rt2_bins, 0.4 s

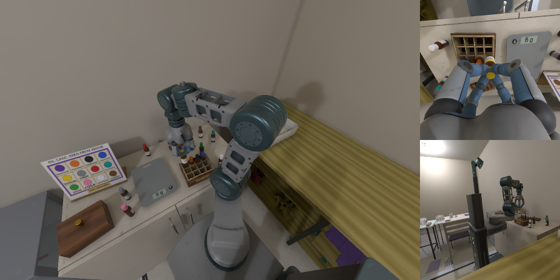R 423 -46 208, 1 0 -100, 81 59 1, 11, tips 0 -14 156, 16 0 156, 0 16 157, -15 0 157. Base. Camera 4 114 710, 56 -42 -71, -60 -80 0

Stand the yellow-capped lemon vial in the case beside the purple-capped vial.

0 124 125 92 128 128 128 255 128 124 133 133 128 133 127 133 134 123 128 134 128 128 128
